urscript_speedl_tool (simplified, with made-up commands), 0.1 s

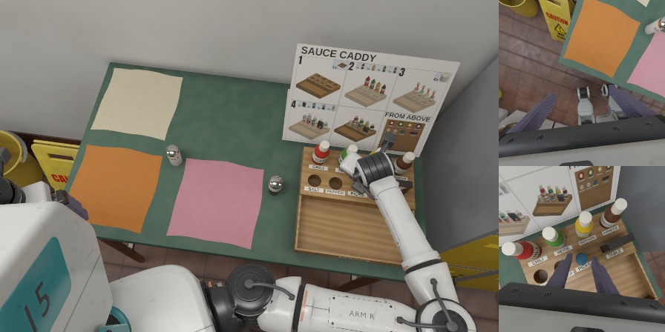R 315 920 353, 21 94 26, 77 0 -63, 46. L -428 807 201, 0 100 0, 93 0 37, 128. Base. Camera 1838, 1 92 40, 100 -1 0

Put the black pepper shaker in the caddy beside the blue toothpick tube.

right: speedl(in_tool([-0.021, -0.074, -0.123, 0.02, -0.20, -0.17]), a=5)
right: rq_move(158)
left: speedl(in_tool([0.000, 0.000, 0.000, 0.00, 0.00, 0.00]), a=5)
left: rq_move(0)
set_base([0.000, 0.000, 0.00])
